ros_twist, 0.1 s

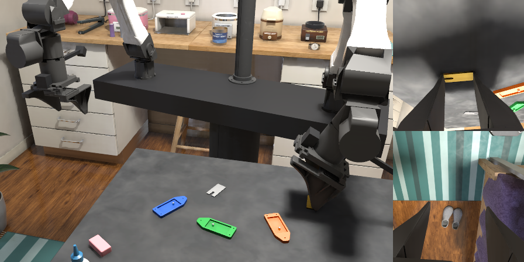R 401 -303 61, 2 3 -100, -13 99 3, 75. L 446 326 14, 6 -43 -90, 99 14 0, 39. Camera 1076 369 464, -80 -38 -46, -43 90 0

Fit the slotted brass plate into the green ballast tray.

right_twist: {linear: {x: 0.000, y: 0.000, z: 0.000}, angular: {x: 0.00, y: 0.00, z: 0.00}}
right_gripper: {position: 0.075}
left_twist: {linear: {x: 0.037, y: -0.009, z: 0.038}, angular: {x: 0.05, y: -0.04, z: 0.06}}
left_gripper: {position: 0.035}
